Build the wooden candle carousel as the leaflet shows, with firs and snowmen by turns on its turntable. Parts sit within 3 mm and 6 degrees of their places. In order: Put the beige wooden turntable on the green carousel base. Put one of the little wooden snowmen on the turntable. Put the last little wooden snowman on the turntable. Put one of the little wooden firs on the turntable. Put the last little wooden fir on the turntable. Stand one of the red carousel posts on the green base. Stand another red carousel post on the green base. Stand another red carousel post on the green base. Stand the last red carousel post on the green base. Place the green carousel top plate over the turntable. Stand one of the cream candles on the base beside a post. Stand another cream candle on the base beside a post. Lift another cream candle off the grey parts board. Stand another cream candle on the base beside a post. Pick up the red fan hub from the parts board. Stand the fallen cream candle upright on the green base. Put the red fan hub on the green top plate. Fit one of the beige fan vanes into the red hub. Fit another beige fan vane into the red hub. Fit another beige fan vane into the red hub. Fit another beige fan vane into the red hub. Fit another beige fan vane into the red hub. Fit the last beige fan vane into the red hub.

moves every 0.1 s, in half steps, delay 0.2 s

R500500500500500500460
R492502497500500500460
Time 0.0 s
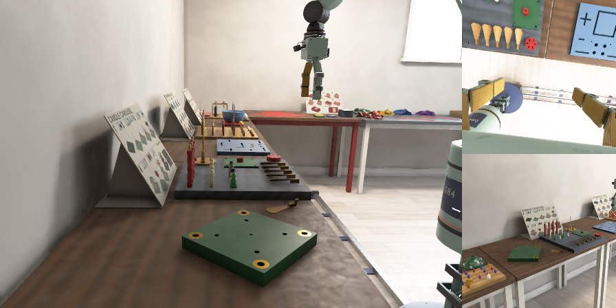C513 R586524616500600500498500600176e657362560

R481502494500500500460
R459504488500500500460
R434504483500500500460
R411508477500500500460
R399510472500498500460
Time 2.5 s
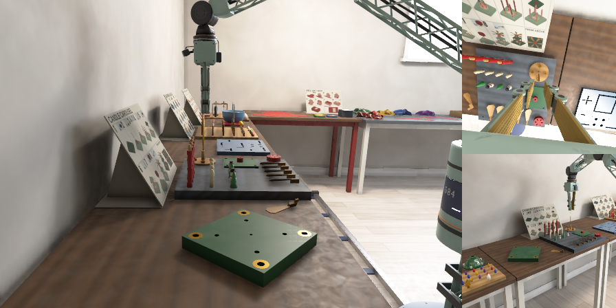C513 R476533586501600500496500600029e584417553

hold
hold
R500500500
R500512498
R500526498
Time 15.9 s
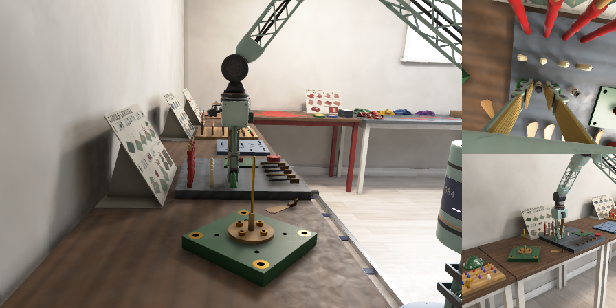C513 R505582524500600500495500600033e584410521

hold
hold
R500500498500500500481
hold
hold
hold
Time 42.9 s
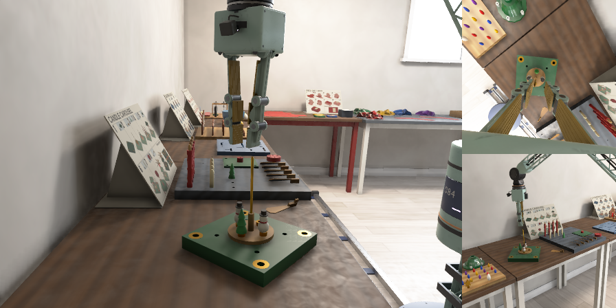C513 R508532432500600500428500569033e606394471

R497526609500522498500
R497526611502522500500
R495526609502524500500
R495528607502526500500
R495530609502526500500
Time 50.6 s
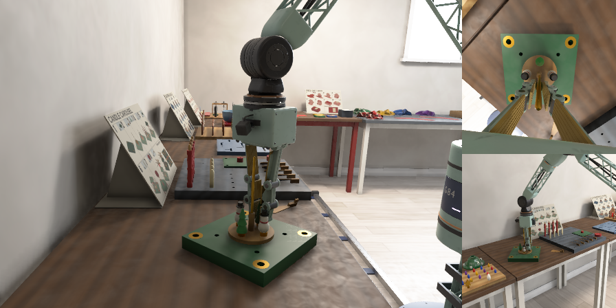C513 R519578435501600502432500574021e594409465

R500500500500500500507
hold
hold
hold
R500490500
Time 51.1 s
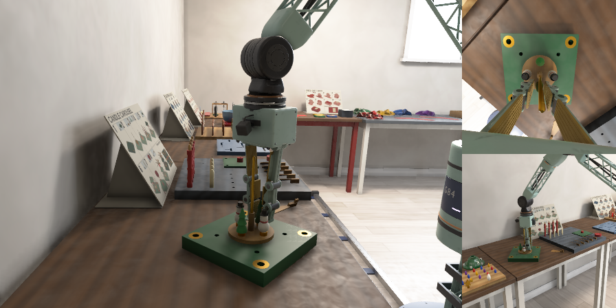C513 R519578435501600502432499574029e594409465

R500478500
R500462500
R500450500
R500442500
R498438502
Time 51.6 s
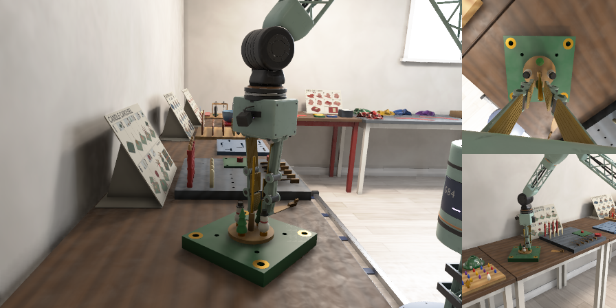C513 R519572435501600502432499574028e596406466

R488444519500504498500
R474448539500510498500
R458454563500514498500
R448460578500518500500
R443466588500522500500
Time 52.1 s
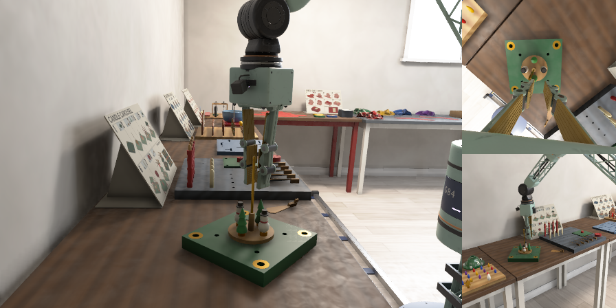C513 R514555443501600501437500578028e601398474

R441470591500526500500
R439474591500526500500
R439478593500528502500
R441480593502528502500
R441480593502528502500
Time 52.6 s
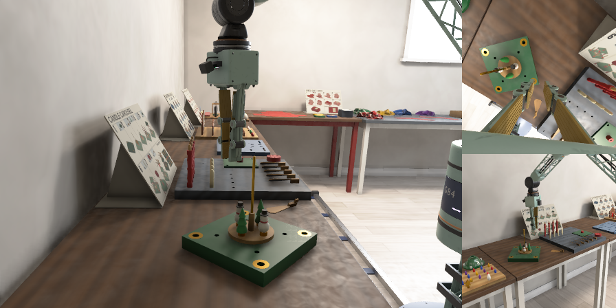C513 R498547466502600500457501590028e595400488

R439482591502528504500
R439484593502528504500
R439486593500526502500
R439490591500524502500
R445496586502520504500
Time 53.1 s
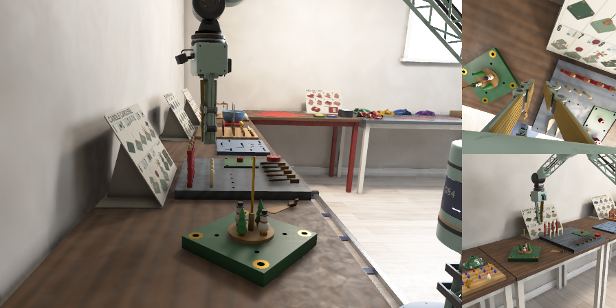C513 R482542491501600499481501598028e587406502

R450504576502516504500
R460520558502512504500
R474536541502508502500
R488550519
R494556505
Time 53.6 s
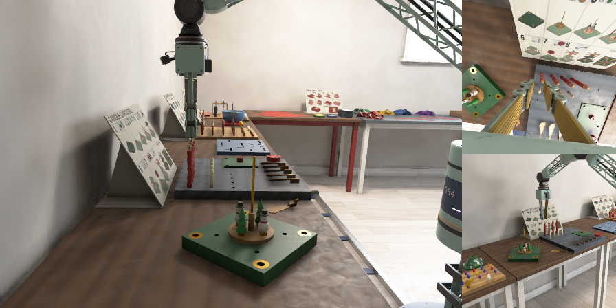C513 R471545509501600499495501600028e579416512

R500556498
R500552498
R502544500
R500528498
R500510498
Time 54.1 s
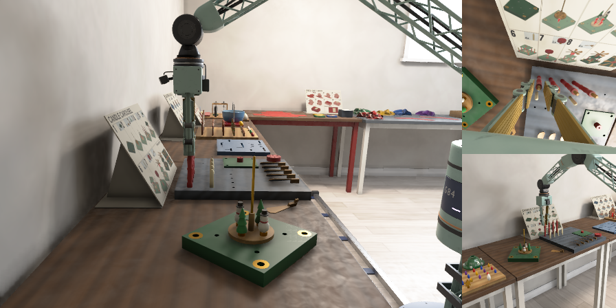C513 R470559510501600500495500600028e575422512

hold
R500500500
hold
R500502500500500500481
hold
R500502500
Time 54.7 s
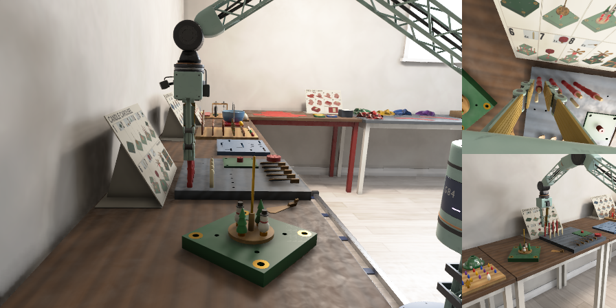C513 R470561510500600500495500600028e575422512

R500504500
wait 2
R500502500500500500492
R500494500
R500482500
R500462496
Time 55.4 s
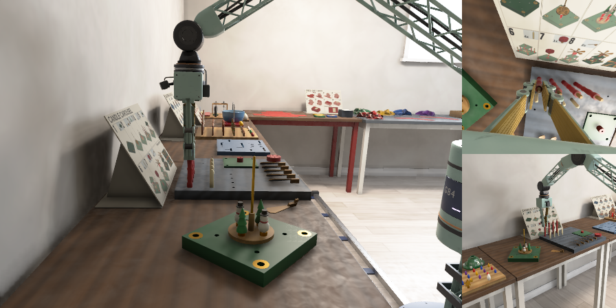C513 R470561510500600500495500600017e575422512

R499448490
R493450469
R486462445
R482472419
R482476403
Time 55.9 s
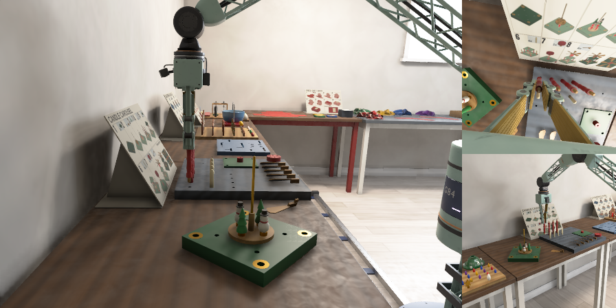C513 R469550506499600499495501600017e578419509

R483482393
R485486391
R491486392
R499488392
R507490391
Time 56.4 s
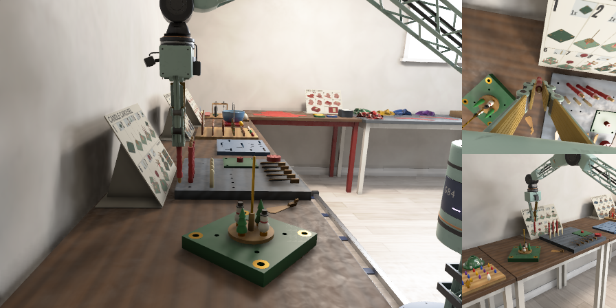C513 R465544479501600501495499600017e576424493

R515490394
R528488397
R538490400
R548492405
R557494410
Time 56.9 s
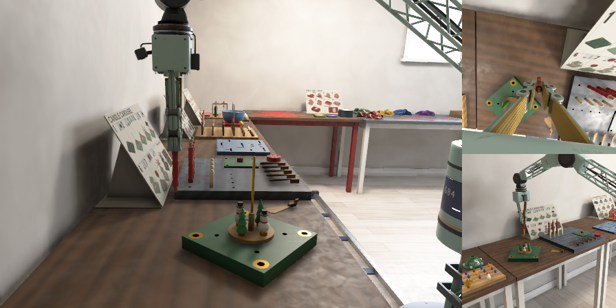C513 R469541451500600501495499600017e580423478

R568494417
R577496424
R583500429
R586502433
R590506438
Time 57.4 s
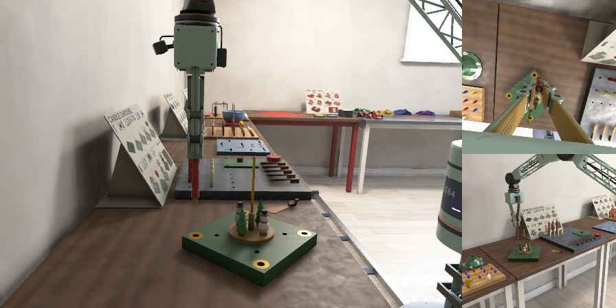C513 R486540428499600500495500600017e591412466

R591514442
R583524451
R572534458
R551542471
R530544483
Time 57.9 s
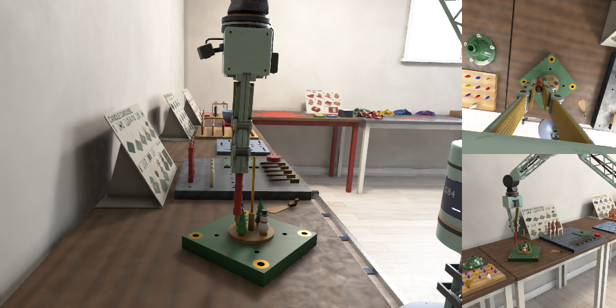C513 R507543414498600500495500600017e602403460

R514538495
R506526499
R500512500
hold
hold
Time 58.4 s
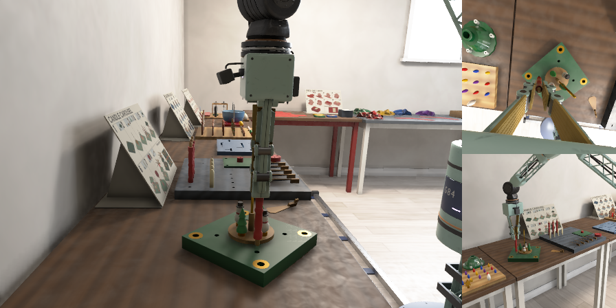C513 R515553409500600500495500600017e603405456

hold
R500500500
R500504500498500500500
R500508500
R500510500
R500512500
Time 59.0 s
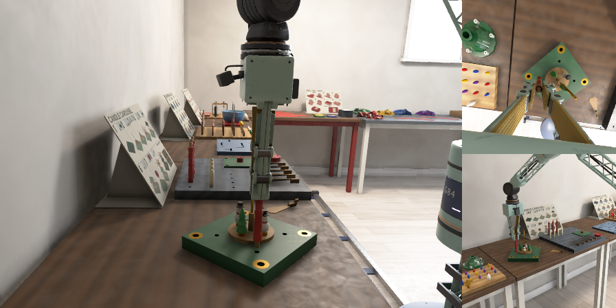C513 R515554409500600499495501600017e602405456

R500512502
R500512500
R500510500
R500512500
R500512500
